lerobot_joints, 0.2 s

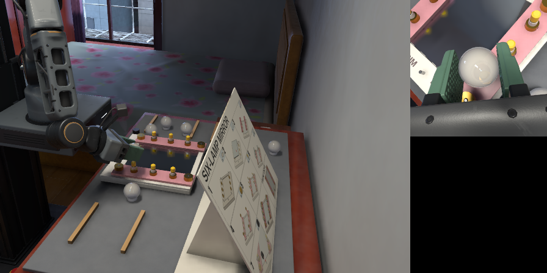R joints 52 33 121 68 67 29, 404 -183 105, 59 64 -50, 73 -68 -1, 39. Torso joints 440. Base. Camera 716 -966 599, -13 87 -47, 98 18 6
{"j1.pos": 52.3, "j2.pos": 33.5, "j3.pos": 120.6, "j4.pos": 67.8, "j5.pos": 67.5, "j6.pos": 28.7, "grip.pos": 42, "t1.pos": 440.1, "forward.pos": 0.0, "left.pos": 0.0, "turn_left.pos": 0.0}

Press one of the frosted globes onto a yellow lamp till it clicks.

{"j1.pos": 52.5, "j2.pos": 32.8, "j3.pos": 121.5, "j4.pos": 69.2, "j5.pos": 66.3, "j6.pos": 28.8, "grip.pos": 33, "t1.pos": 440.1, "forward.pos": -0.1, "left.pos": 0.0, "turn_left.pos": 0.0}
